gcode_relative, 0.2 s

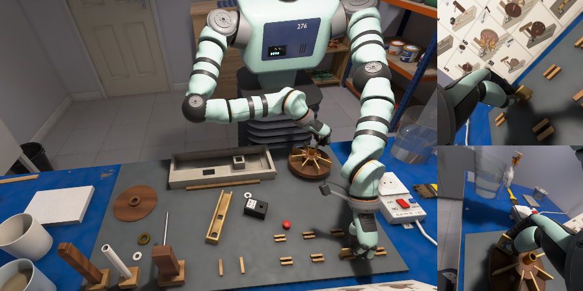R 326 71 97, -26 23 -94, 69 73 -1, 0, tips 13 34 104, 18 46 105, 3 46 105. L 683 27 46, 0 0 -100, -100 1 0, 0, tips 14 -33 105, 18 -45 106, 4 -46 105. Base. Camera 934 -286 650, -75 1 -66, 7 99 -7

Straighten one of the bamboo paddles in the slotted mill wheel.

T1 G91 G1 X-0.1 Y0.0 Z-1.2 A0.0 B0.0 C0.0 S0.1
